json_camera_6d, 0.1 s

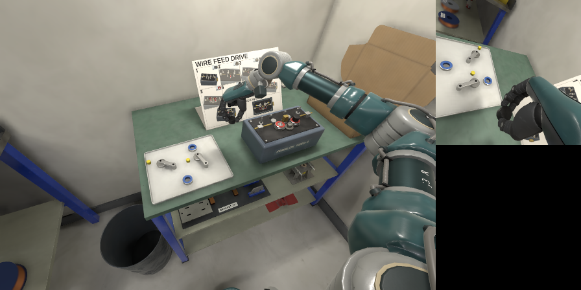R 51 -97 650, 0 67 74, -95 -23 21, 19, tips 15 29 125, 24 63 126, 6 63 125, -10 43 56, -22 42 51. Camera 1442, 0 -67 -74
{"arm": {"position": [0.051, -0.097, 0.650], "rotation": [-0.314, 0.701, -0.641, -0.949, -0.231, 0.212], "gripper": 0.019, "thumb": [0.015, 0.029, 0.125], "index": [0.024, 0.063, 0.126], "middle": [0.006, 0.063, 0.125], "ring": [-0.010, 0.043, 0.056], "little": [-0.022, 0.042, 0.051]}}

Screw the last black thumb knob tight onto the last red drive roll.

{"arm": {"position": [0.110, -0.101, 0.651], "rotation": [-0.420, 0.670, -0.612, -0.908, -0.305, 0.289], "gripper": 0.003, "thumb": [0.016, 0.044, 0.121], "index": [0.023, 0.055, 0.123], "middle": [0.006, 0.056, 0.122], "ring": [-0.011, 0.042, 0.056], "little": [-0.021, 0.041, 0.051]}}
